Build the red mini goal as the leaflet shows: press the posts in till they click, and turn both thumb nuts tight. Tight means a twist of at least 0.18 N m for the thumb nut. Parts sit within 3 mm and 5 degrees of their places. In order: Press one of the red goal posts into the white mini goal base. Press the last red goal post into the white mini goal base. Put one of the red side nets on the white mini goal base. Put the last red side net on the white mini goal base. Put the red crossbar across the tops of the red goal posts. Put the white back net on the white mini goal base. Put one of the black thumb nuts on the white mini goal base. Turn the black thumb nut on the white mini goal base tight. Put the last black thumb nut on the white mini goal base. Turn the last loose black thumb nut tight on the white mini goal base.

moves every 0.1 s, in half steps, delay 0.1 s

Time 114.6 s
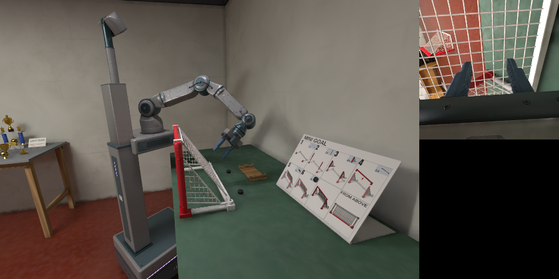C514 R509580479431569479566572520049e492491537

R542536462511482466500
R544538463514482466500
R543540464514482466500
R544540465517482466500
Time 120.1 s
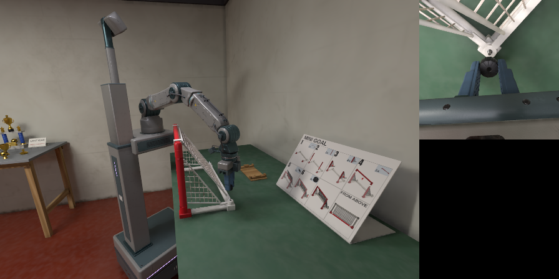C514 R518602430500600499555500584025e465500487

R500536500
R500526500
R500518500
R498518501
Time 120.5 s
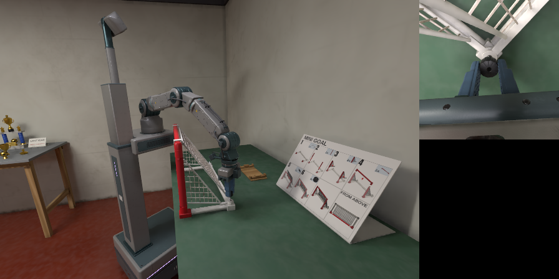C514 R518609430500600499555500584025e466505486

R500516500
R500516500
R500516500
R500514500
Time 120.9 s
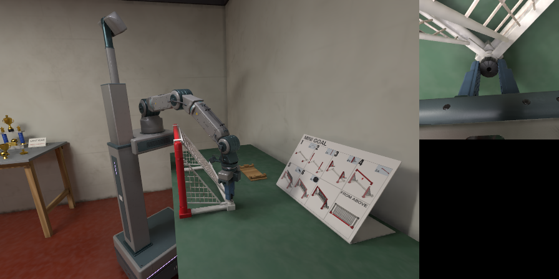C514 R518613430500600499555500584025e467508486

hold
hold
R498504501501546502500
R498504501500590500500
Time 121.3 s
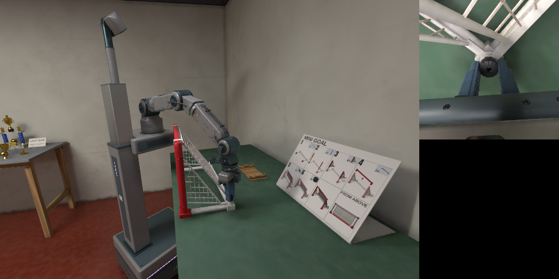C514 R518613430501600499557500582025e467509486

R498504501500612500500
R498504501500614500500
R498504501500616500500
R498504501502616499500
